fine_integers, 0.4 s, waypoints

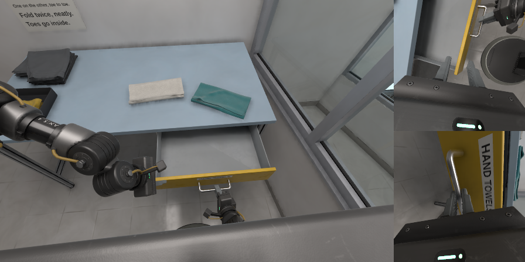R 349 -123 695, 84 13 -52, 53 0 85, 12. L 356 90 926, 32 -40 -86, -94 -3 -34, 37. Base. Head -6 56. Camera 121 -7 1530, 55 -6 -83, -10 -99 0
34915,-12299,69494,15791,16914,10169,1180,35556,9012,92578,20643,-21643,8220,3710,0,0,0,-1036,9791

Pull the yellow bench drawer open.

33765,-12223,69484,15821,16922,10201,8,35536,9014,92586,20644,-21644,8222,3710,-4,0,0,-1039,9789
